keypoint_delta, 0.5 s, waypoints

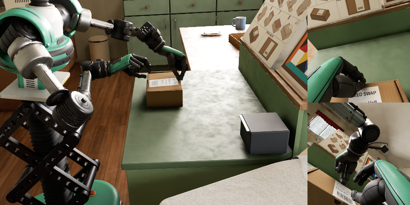R -55 451 1273, 83 56 2, 56 -83 1, 18, tips 15 30 124, 24 63 126, 6 63 125, -10 41 66, -21 39 59. L 75 482 1279, 11 93 -36, -97 1 -26, 0, tips 16 -46 124, 24 -52 125, 6 -45 121, -10 -43 57, -22 -42 52. Base. Camera 567, -2 42 91, 100 5 0

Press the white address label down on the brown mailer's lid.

R520479458474520530477534525t499500500i500499500m500499500r500499500l500500500 L501504501494501498503501501t499500499i499501499m500494503r500500500l501500499 B500500500
